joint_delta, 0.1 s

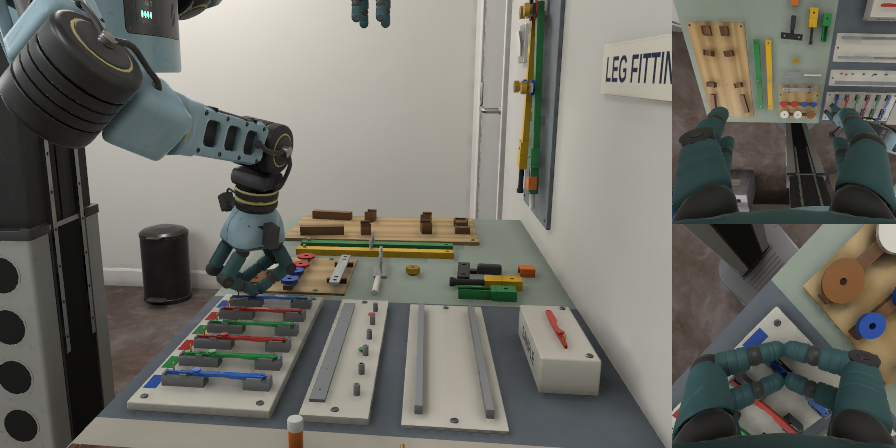R joints 39 45 -86 116 55 -73 25, 274 -105 13, -15 14 -98, 69 72 -1, 0, tips 19 -6 108, 19 7 109, -19 8 109, -19 -8 109. L joints 114 39 -92 102 -68 99 -25, 434 125 409, 0 0 -100, 0 -100 0, 112, tips 19 66 131, 19 -66 131, -19 -66 131, -19 66 131. Torso joints 800. Base. Camera 515 -957 316, -13 97 -23, 99 13 -1

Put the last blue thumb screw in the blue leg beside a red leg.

R457514537514461526683500t500498500i500502500m500501499r500499499 L500500500499500500499500 B500500500
